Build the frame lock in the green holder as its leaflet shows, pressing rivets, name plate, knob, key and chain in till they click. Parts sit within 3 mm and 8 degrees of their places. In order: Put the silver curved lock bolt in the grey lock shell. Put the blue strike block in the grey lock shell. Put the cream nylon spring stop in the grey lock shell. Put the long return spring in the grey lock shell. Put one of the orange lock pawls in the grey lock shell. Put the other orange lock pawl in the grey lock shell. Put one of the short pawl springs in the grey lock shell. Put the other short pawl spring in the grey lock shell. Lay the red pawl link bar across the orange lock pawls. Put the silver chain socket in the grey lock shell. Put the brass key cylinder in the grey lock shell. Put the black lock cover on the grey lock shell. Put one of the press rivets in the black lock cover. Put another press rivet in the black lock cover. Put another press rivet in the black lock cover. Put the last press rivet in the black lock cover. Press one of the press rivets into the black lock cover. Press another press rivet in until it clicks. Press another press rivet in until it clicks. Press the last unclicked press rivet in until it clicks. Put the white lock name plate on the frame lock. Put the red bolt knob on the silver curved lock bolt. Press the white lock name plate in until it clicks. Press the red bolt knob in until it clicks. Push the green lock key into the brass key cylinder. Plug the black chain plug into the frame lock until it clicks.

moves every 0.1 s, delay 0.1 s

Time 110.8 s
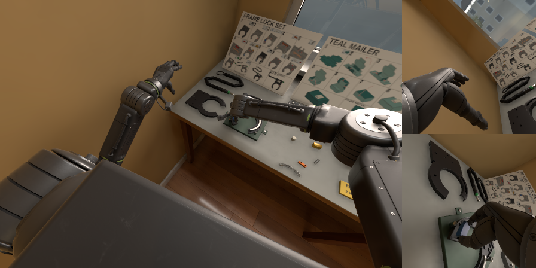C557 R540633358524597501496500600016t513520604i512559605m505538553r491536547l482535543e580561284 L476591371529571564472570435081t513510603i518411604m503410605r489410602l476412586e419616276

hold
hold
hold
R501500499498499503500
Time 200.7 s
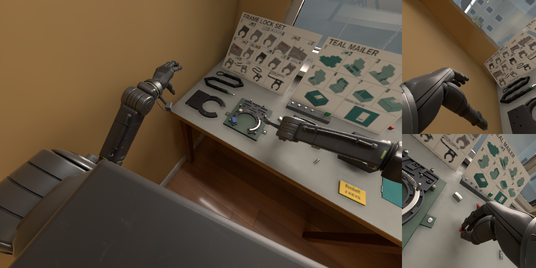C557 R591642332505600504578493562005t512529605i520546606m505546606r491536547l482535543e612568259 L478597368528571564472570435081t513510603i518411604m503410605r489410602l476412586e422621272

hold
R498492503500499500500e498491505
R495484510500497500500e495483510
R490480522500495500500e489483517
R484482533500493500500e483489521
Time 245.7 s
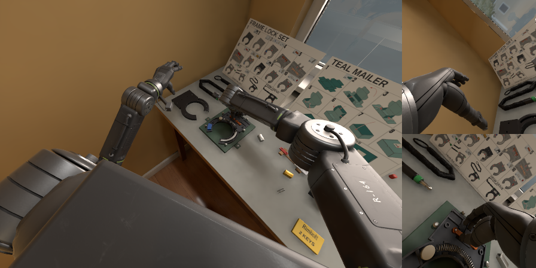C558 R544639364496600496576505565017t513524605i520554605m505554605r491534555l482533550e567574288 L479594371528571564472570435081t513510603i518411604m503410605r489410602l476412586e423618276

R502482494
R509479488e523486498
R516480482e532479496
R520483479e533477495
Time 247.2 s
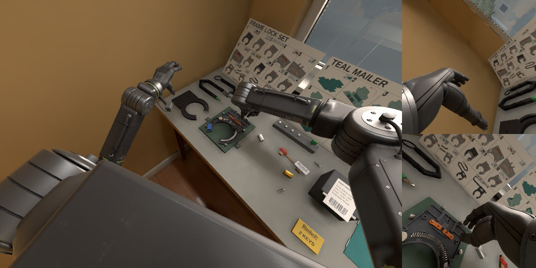C558 R552629355496600497576505565016t513525605i520554605m505554605r491534555l482533550e583562286 L478594371528571564472570435081t513510603i518411604m503410605r489410602l476412586e422618275

Rt500492501i500510502m500493495
Rt499479502i497523502m499484480
Rt500470500i496530499m500484467
Rt500472497i495524496m500491465
Ri498513496m501498478
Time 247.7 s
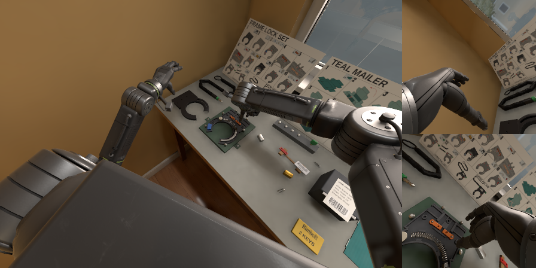C558 R552629355496600497576505565038t512507607i518576608m504539586r491534555l482533550e583562286 L478594371528571564472570435081t513510603i518411604m503410605r489410602l476412586e422618275

Ri497505498m501499492
Rm500500497
Rm500500498
Ri499503499
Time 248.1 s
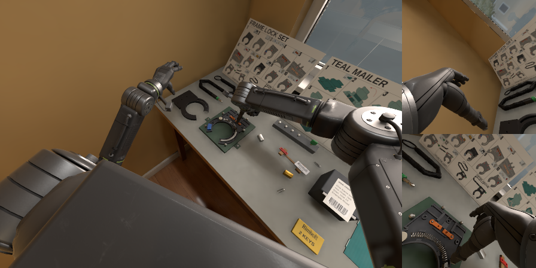C558 R552629355496600497576505565059t512489603i513586605m505536564r491534555l482533550e583562286 L478594371528571564472570435081t513510603i518411604m503410605r489410602l476412586e422618275

R501499498500499500500t500507502i499497501
R503496492500496500500t500511498i499491497e508491498
R506493484500493500500t500514494i500488494e517482494
R511493474500488500500t500512488i500489488e525470490
R514494465500484500500t501510488i501490488e533470484
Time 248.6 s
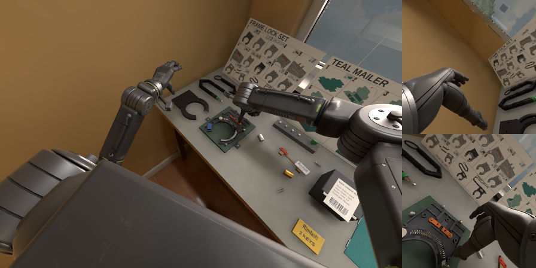C558 R552628354496600497574505567044t512500602i512577603m505536563r491534555l482533550e585559285 L478594371528571564472570435081t513510603i518411604m503410605r489410602l476412586e422618276

R518497457500480500500t501511492i501490493e539476477
R519500452500478500500t501511496i501490497e544483470
R520502449500477500500t500502500i500499499e545492465
R520503448500477500500t500501500i500498500e544497461
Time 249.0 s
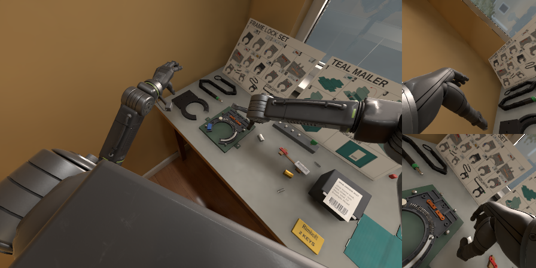C558 R558627341498600497558504581024t514514591i514564592m505536563r491534555l482533550e598550278 L478594371529571564472570435081t513510603i518411604m503410605r489410602l476412586e422618276

R519503448500476500500t500502500i500497500
R519502448500476500500
R519503448500476500500i500499500
R520503448500476500500t500502499i500497499m500500499l501500499
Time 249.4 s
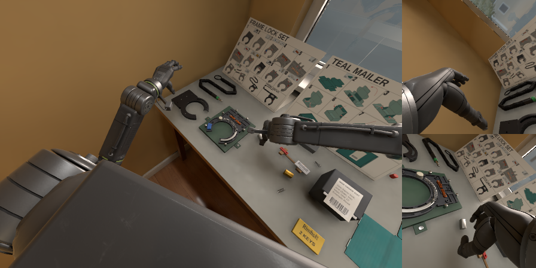C558 R564626324499600497535503594019t514517591i514561592m505536563r491534555l482533550e611547263 L478592372529571564471570435081t513510603i518411604m503410605r489410602l476412586e421617277

R519503448501476500500t500501500i500499500m500501500l501500500e533504441
R519503448501477500500t500501500i500498500m500500499e531510434
R519503448501477500500i500501500m500500501e526513428
R519504449500477500500i500501500e521515424
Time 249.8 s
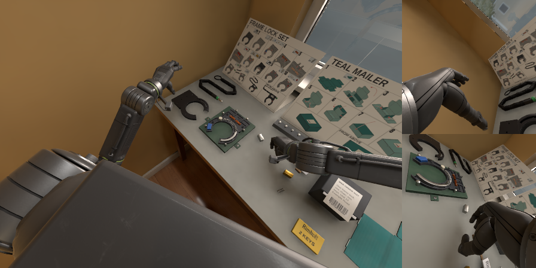C558 R570628307500600498508502600017t514518591i514559591m505537562r491534555l482533550e622549244 L478593372529571564471570435081t513510603i518411604m503410605r489410602l476412586e421617276

R518507452501476500500e513515426
R517512456501477501500e507513432
R514518463501478501500e502512446
R511524471500481500500e500510465
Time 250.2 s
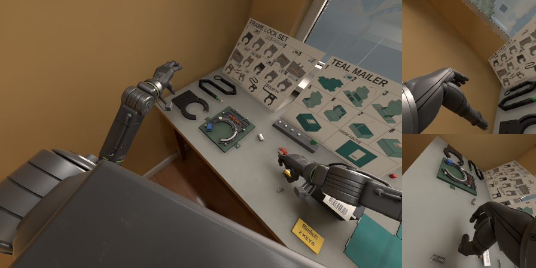C558 R577631292500600499480501598017t514519591i514560591m505537563r491534555l482533550e629555221 L478594372529571564472570435081t513510603i518411604m503410605r489410602l476412586e422618276

R508526479500484500500e499509480
R506524485500486500500e499507490
R504519490500490500500
R502513493500493500500
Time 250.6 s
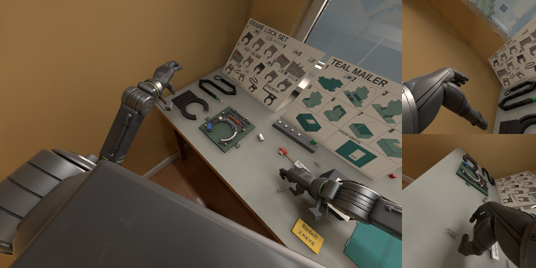C558 R580640283500600499461501592017t514519591i514560591m505537563r491534555l482533550e629558211 L478594372528571564472570435081t513510603i518411604m503410605r489410602l476412586e422618276

hold
R500503498
hold
hold
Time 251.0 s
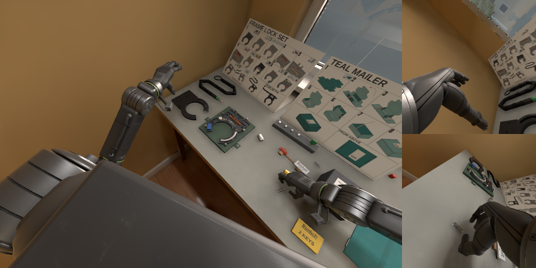C558 R581643282500600500455500589017t514519591i514560591m505537563r491534555l482533550e629559211 L478594372528571564472570435081t513510603i518411604m503410605r489410602l476412586e422618276

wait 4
R499499499
R498499500
hold
hold
hold
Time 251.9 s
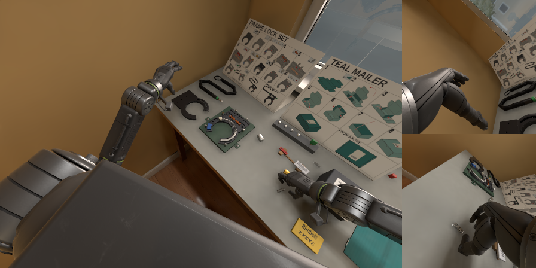C558 R580643282500600499455501589017t514519591i514560591m505537563r491534555l482533550e629559211 L478594372528571564472570435081t513510603i518411604m503410605r489410602l476412586e422618276

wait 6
R498501498501501500500
R496502497501503500500
R494505496501506500500
R492507496501508500500
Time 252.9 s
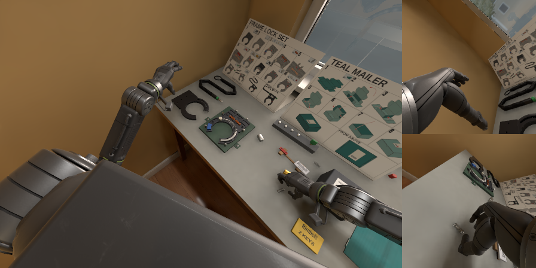C558 R580644282500600500456500590017t514519591i514560591m505537563r491534555l482533550e629560211 L478594372528571564472570435081t513510603i518411604m503410605r489410602l476412586e422618276

R492510496501507500500
R493512496501505500500
R496511497500503500500
R498508498
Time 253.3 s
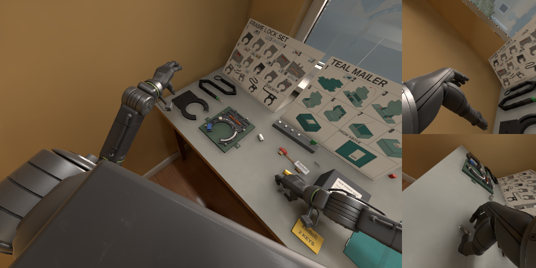C558 R578647281500600501463499593017t514519591i514560591m505537563r491534555l482533550e628563211 L478594372528571564472570435081t513510603i518411604m503410605r489410602l476412586e422618276

hold
hold
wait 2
Rt501505500i501495500
hold
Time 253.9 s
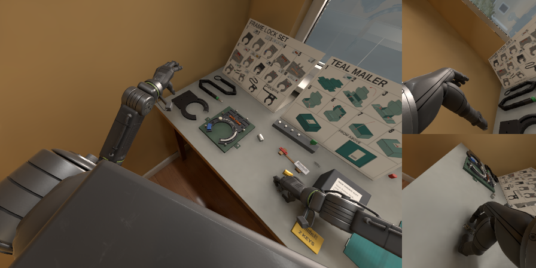C558 R577649280500600500465500593017t514519591i514560591m505537563r491534555l482533550e628565211 L478594372528571564472570435081t513510603i518411604m503410605r489410602l476412586e422618276

hold
Ri500495500
Rt500501500i500495500
Rt500501500
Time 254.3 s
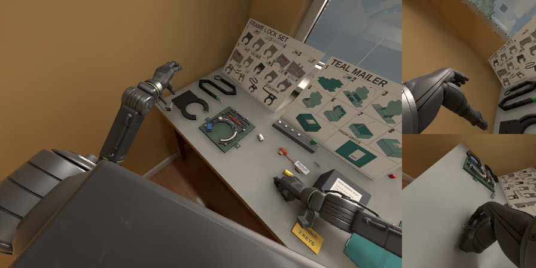C558 R577649280500600500465500593009t514524591i515555591m505537563r491534555l482533550e628565211 L478594372528571564472570435081t513510603i518411604m503410605r489410602l476412586e422618276

Rt500503500i500495500
Rt500503500i500495500
Rt500504500
Ri501495500
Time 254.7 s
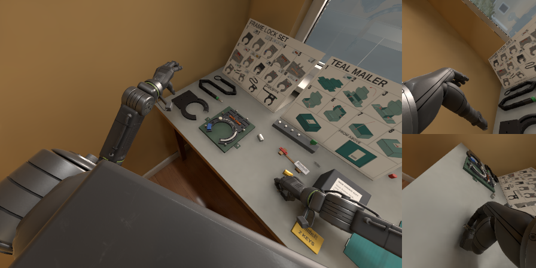C558 R577649280500600500465500593004t514526591i515549592m505537563r491534555l482533550e628565211 L478594372528571564472570435081t513510603i518411604m503410605r489410602l476412586e422618276

Rt500503500i501495500
Rt500500499i500499499m500500499
Rt500503497i500497497m500500497r500500498l500500498
Rt501504497
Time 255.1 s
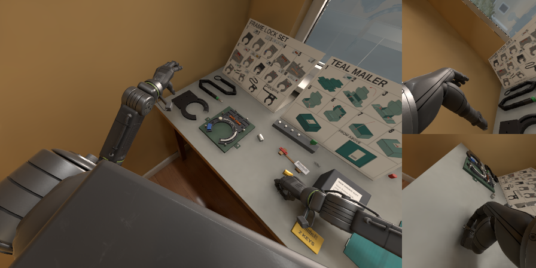C558 R577649280500600500465500593001t514527591i516546592m505537563r491534555l482533550e628565211 L478594372528571564472570435081t513510603i518411604m503410605r489410602l476412586e422618276

Rt501505498i501496498m500500497r500500497
Rm500500497l501500498
Rr500500498
Rm500500497r500500498l501501498
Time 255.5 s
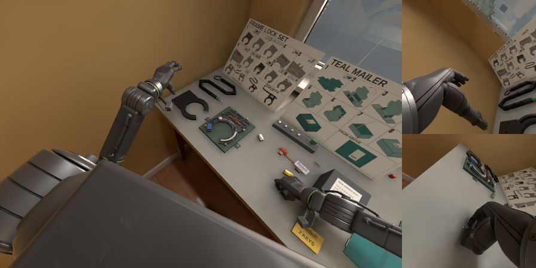C558 R577649280500600500465500593000t515528590i516546591m505537559r491534553l482533548e628565211 L478594372528571564472570435081t513510603i518411604m503410605r489410602l476412586e422618276

hold
Rm500500497r500500498l500500498
R500499500
R500494500
R499487500
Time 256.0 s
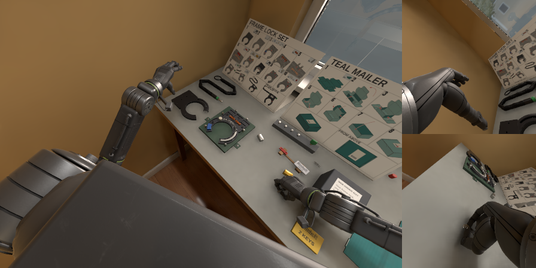C558 R577649280500600500465500594000t515528590i516546591m505537555r492533550l482533545e628565211 L478594372528571564472570435081t513510603i518411604m503410605r489410602l476412586e422618276

R498476503500499500500m500501500r500501499l500501499
R496466507500498500500
R493460519500496500500
R487458532500494500500
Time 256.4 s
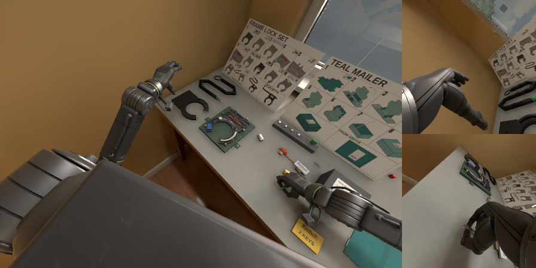C558 R577641282500600500463500593001t515528590i516546591m505538554r492534549l482534544e628562210 L478594372528571564472570435081t513510603i518411604m503410605r489410602l476412586e422618276

R482469546500493500500r500501499l500501500e501488549
R479481556500493500500
R477492562501494500500
R476496564501494500500
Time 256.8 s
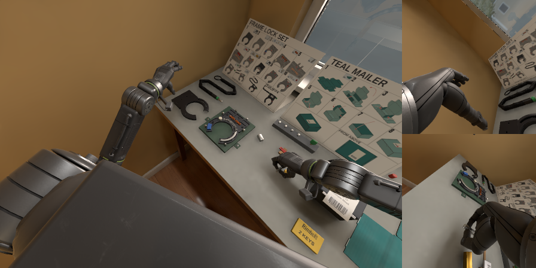C558 R571631298500600500456500590001t515528590i516546591m505538554r492535548l482535544e629558223 L478594372528571564472570435081t513510603i518411604m503410605r489410602l476412586e422618276

R475498564501494500500
R475498564501494500500
R475499565501494500500e470495564
R475499565501495500500e465494562
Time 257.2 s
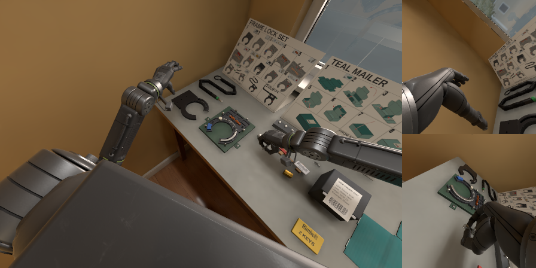C558 R563631319500600500450500587001t515528590i516546591m505538554r492535548l482535544e623557246 L478594371528571564472570435081t513510603i518411604m503410605r489410602l476412586e422618276

R475499565502495500500
R476499565502495500500
R477499565502494500500
R477501564502494500500
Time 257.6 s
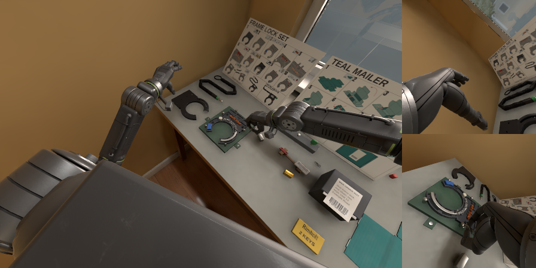C558 R555629340500600500445500584001t515528590i516546591m505538554r492535548l482535544e610554265 L478593372529571564471570435081t513510603i518411604m503410605r489410602l476412586e422617276

R478506559501494500500
R481512552501495500500
R486518539501496500500
R490522527502497500500
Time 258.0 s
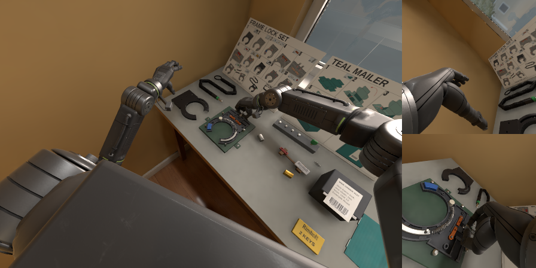C558 R548632360499600499439500579001t515528590i516546591m505538554r492535548l482535544e594561278 L478593371529571564471570435081t513510603i518411604m503410605r489410602l476412586e422617276

R495521516
R497517509
R500511504
hold
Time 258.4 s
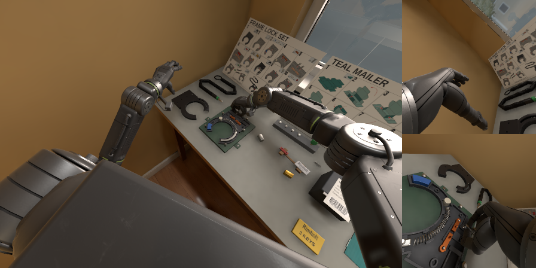C558 R545638366499600500438499578001t515528590i516546591m505538554r492535548l482535544e584570282 L478593371529571564471570435081t513510603i518411604m503410605r489410602l476412586e422617276

hold
hold
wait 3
R500499498500499500500
R500500498
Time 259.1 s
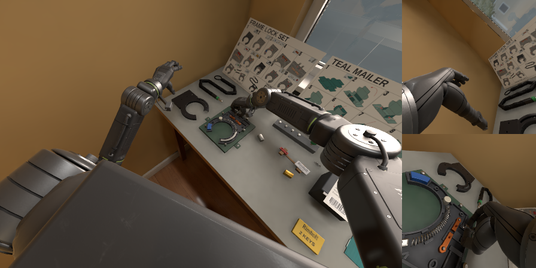C558 R545639367500600501438499578001t515528590i516546591m505538554r492535548l482535544e582571282 L478593371529571564471570435081t513510603i518411604m503410605r489410602l476412586e422617276

R500501497
R501504497
R501505497
R501507498
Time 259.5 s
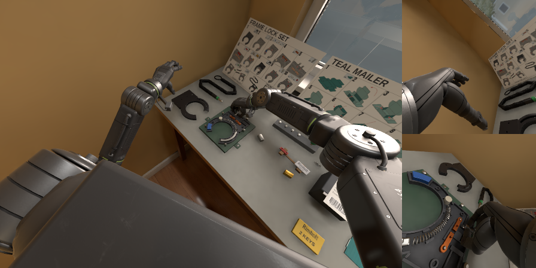C558 R545640366500600501437499578001t515528590i516546591m505538554r492535548l482535544e582571282 L478593371529571564471570435081t513510603i518411604m503410605r489410602l476412586e422617276

R500506498
R500505498499500500500
R500503498
hold
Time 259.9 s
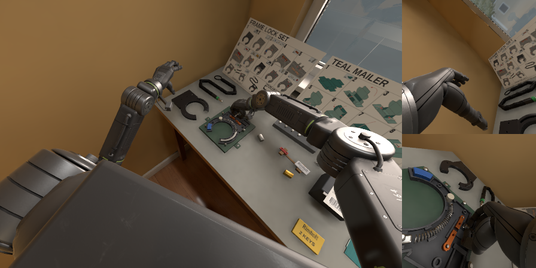C558 R546642366500600501437499578001t515528590i516546591m505538554r492535548l482535544e581573282 L478593371529571564471570435081t513510603i518411604m503410605r489410602l476412586e422617276

hold
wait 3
R501499498
hold
hold
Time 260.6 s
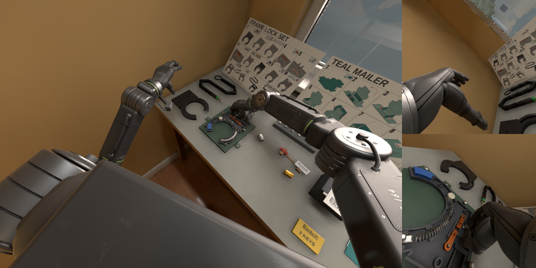C558 R546642366500600500437500578001t515528590i516546591m505538554r492535548l482535544e581573282 L478593371529571564471570435081t513510603i518411604m503410605r489410602l476412586e422617276

R501499498
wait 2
Rt501503499i500495498
Rt501502500i500498499
Rt500501500i501500500
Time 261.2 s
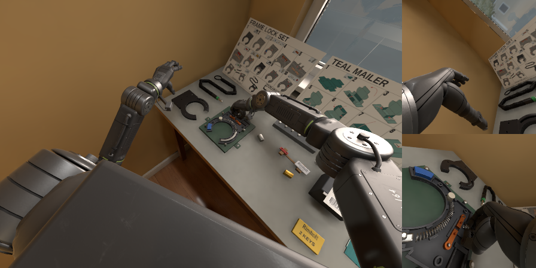C558 R546642366500600500437500578001t515528590i516546591m505538554r492535548l482535544e581573282 L478593371529571564471570435081t513510603i518411604m503410605r489410602l476412586e422617276

Rt500499500i500501500
Rt500498500i500502500
Rt500497500
Rt500497500i500503500
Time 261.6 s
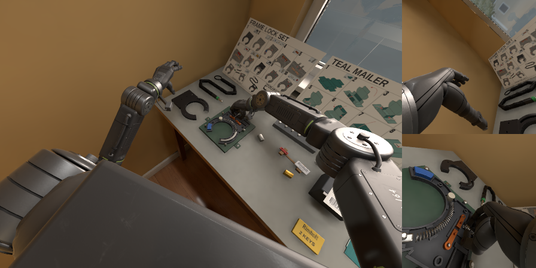C558 R546642366500600500437500578003t515527590i516548592m505538554r492535548l482535544e581573282 L478593371529571564471570435081t513510603i518411604m503410605r489410602l476412586e422617276

Rt500495500i500503500
hold
hold
Rt500499500
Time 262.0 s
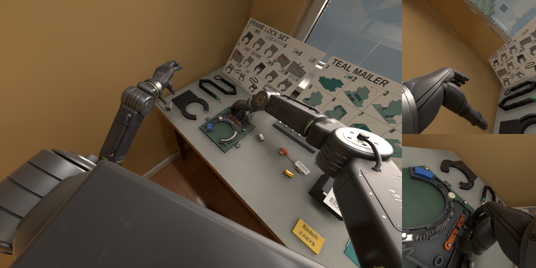C558 R546642366500600500437500578009t515522590i516551591m505538554r492535548l482535544e581573282 L478593371529571564471570435081t513510603i518411604m503410605r489410602l476412586e422617276

R500497499t500501500
R500494499
R500487499t500502500i500502500m500500502r500500501l500500501
R501479498t500502500i499503500m500499504r500500503l500500502e508485500
R503472499m500499506r500499503l501498504e509481501
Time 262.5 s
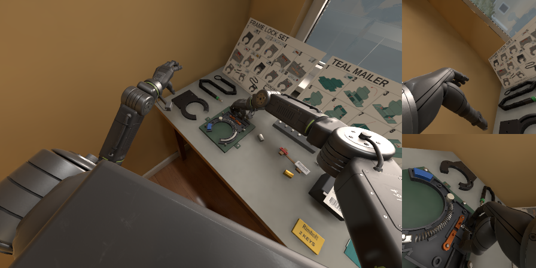C558 R546641366500600500437500578008t515523590i516551592m505538555r492535548l482535544e582572282 L478593371529571564471570435081t513510603i518411604m503410605r489410602l476412586e422617276

R506467503l500499503e507481501
R509471506t500500501m500500504r500500502l500500502e502486502
R512478508r500500502l500500501
R511487507l500500501
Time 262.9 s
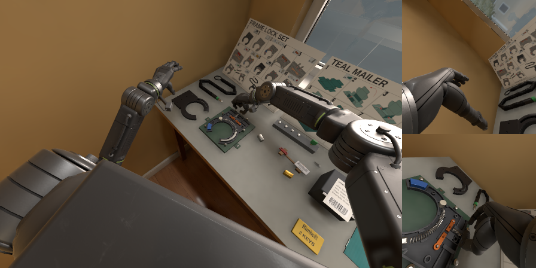C558 R547633368500600500436500577008t515525590i515554592m505536561r492534552l482534548e585568283 L478594371528571564472570435081t513510603i518411604m503410605r489410602l476412586e422618275

R507493504r500500502l500500501
hold
Rr500500502
Rl501499501
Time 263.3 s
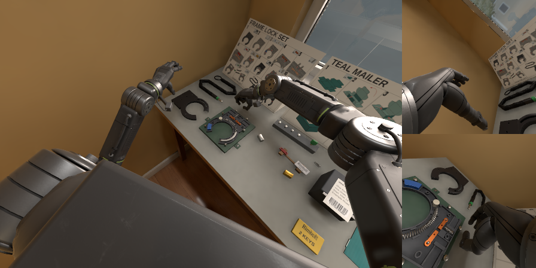C558 R550630370500600500436500577008t515525591i515554592m505537562r492534554l481534549e584567284 L478594371528571564472570435081t513510603i518411604m503410605r489410602l476412586e422618275

Rr500499501
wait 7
R506497494501503500500t499495500i499505500
R512494489501507499500t499494500i499506500
R520493481501512499500
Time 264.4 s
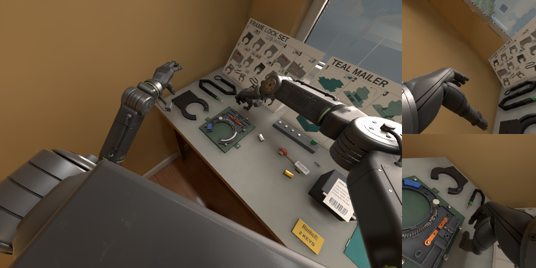C558 R551629369500600500438500578011t514523591i514557592m505537562r492534555l482533550e585566283 L478594371529571564472570435081t513510603i518411604m503410605r489410602l476412586e422618275

R526493475502516498500
R532496470502519498500e536468481
R535498466501521498500e534467478
R536500464501522498500e530471478
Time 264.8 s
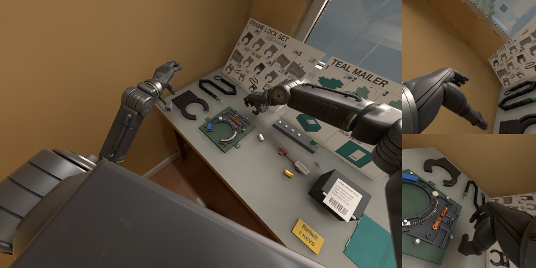C558 R560628362503600503453499588017t514519591i514560592m505537562r492534555l482533550e597559278 L478594371529571564472570435081t513510603i518411604m503410605r489410602l476412586e422618275

R537501464500523498500
R537502464500523498500
R537502465500523497500
R538501465500523497500
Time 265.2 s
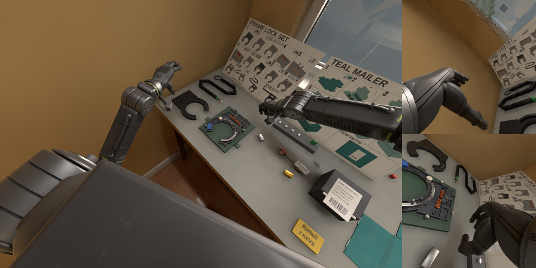C558 R572628350506600502478499597017t514519591i514560592m505537562r492533555l482533550e607551269 L478594371529571564472570435081t513510603i518411604m503410605r489410602l476412586e422618275

R538501466500523496500
R538501466500523496500e520501473
R538502466500523496500
R538502466499523496500
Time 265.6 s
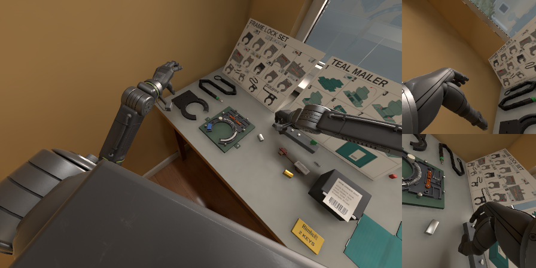C558 R585629339510599501504499600017t514519591i514560592m505537562r492533555l482533550e616552259 L478594371529571564472570435081t513510603i518411604m503410605r489410602l476412586e422618276

R538502466499524496500
R538501466498524496500
R539502466498524497500e511502477
R539502466498523497500e510499478
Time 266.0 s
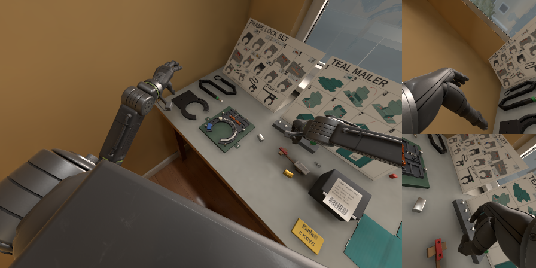C558 R597629328513599497530499595017t514519591i514560592m505537562r492533555l482533550e621552250 L478594371528571564472570435081t513510603i518411604m503410605r489410602l476412586e422618276

R539502466498523496500
R539502466498523496500
R538502466497524496500
R537506468497524497500
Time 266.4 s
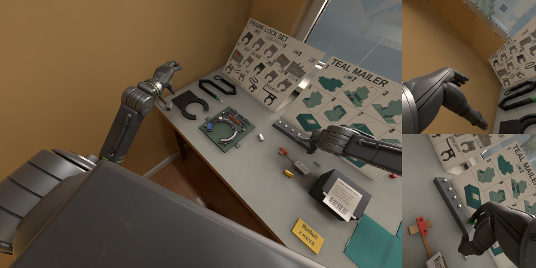C558 R610630316515599492554499584017t514519591i514560592m505537562r492534555l482533550e625552242 L478594371528571564472570435081t513510603i518411604m503410605r489410602l476412586e422618276

R534510470497523497500e503503490
R529517475497522497500
R523521480497519498500
R516523485497516498500
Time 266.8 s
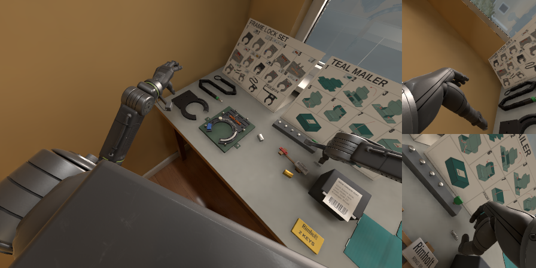C558 R621634307515598485574499567017t514519591i514560592m505537562r492533555l482533550e626554237 L478594372528571564472570435081t513510603i518411604m503410605r489410602l476412586e422618276

R512522489498513498500
R508517492499510499500
R505512494499507499500
hold
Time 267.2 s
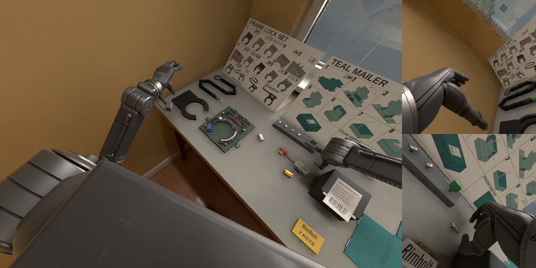C558 R625641303513597481583499555017t514519591i514560592m505537562r492533555l482533550e625558239 L478594371528571564472570435081t513510603i518411604m503410605r489410602l476412586e422618276

hold
R500500499
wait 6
R499500500
hold
hold
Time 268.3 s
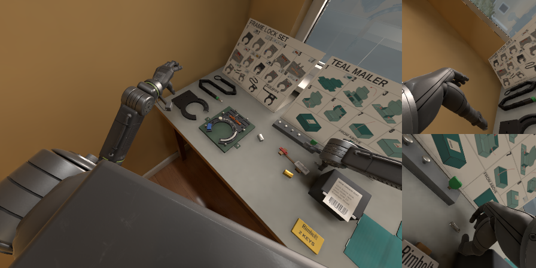C558 R626642303513597480584499554017t514519591i514560592m505537562r492533555l482533550e625558239 L478594371528571564472570435081t513510603i518411604m503410605r489410602l476412586e422618276

R499499500
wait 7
R497503501500501500500
R494507504500502500500
R493512505500503500500
